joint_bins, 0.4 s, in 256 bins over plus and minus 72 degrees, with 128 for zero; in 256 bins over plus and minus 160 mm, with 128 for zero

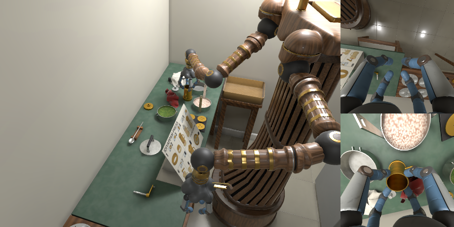R joints -42 61 107 112 -57 -87 -87, 533 -403 119, 0 0 -100, 98 20 0, 58, tips 0 -38 178, 39 0 178, 1 40 178, -39 1 178. L joints 95 88 -99 96 87 -81 -48, 498 720 304, 0 0 -100, -64 77 0, 40, tips 0 30 179, 29 0 179, 0 -30 179, -29 0 179. Torso joints 517. Base. Camera 575 1267 1246, 5 -76 -65, -100 -7 1

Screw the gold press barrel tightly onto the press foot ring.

134 142 137 127 119 142 198 57 128 128 128 128 128 128 128 128 128 128 128 128 128 128 128 128 128 128 128 52 128 128 128 128 128 128 128 128 128 128 128 128 127 128 128 128
